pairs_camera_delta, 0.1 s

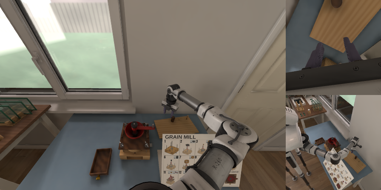R 194 145 765, 0 80 60, 80 36 -49, 46. Base. Camera 725, 0 -80 -60

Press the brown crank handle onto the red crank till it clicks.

position x=+38 y=+9 z=+39 rotation rx=+0.5 ry=-3.2 rz=-2.4 | base forward=+0 left=+0 turn_left=+0.0
